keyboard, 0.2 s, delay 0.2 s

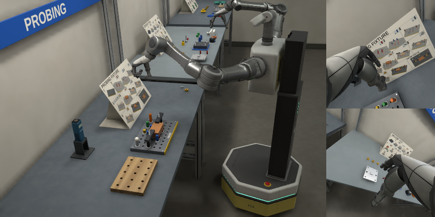R 394 702 2532, 0 100 0, -89 0 46, 104, tips 9 -10 133, 25 112 135, 7 113 135, -11 113 131. L -161 742 1710, 0 100 0, 97 0 -23, 20, tips 15 -25 123, 17 -75 124, 7 -47 80, -11 -43 72. Base. Camera 1000, -3 48 87, 100 5 0

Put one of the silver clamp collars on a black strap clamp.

L> a7 r7 w47 x5 thumb 1 0 1 index 1 0 0 middle 0 0 -1 ring 0 0 2
